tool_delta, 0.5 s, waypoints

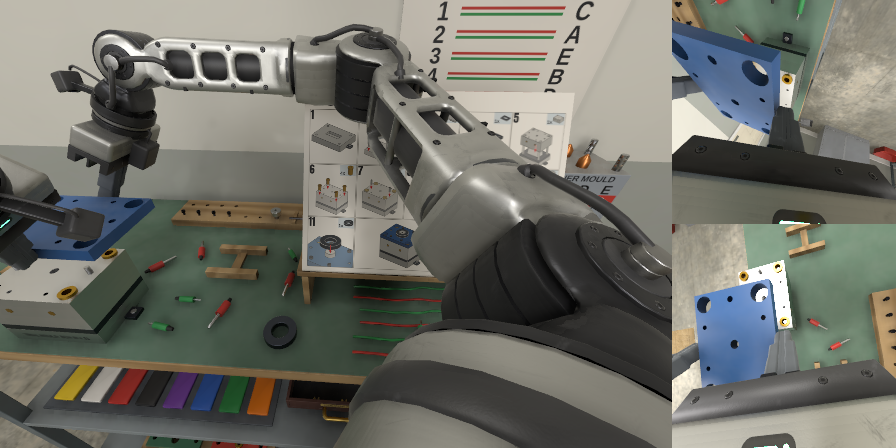R -355 217 373, -52 85 -8, 0 9 100, 0. L -366 219 232, -47 81 35, -22 27 -94, 0. Base. Head -54 36. Camera 444, 0 59 80, 100 0 0

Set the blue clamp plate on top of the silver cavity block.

R543514583503500498500 L457513585501500499505 B500500500 E503500
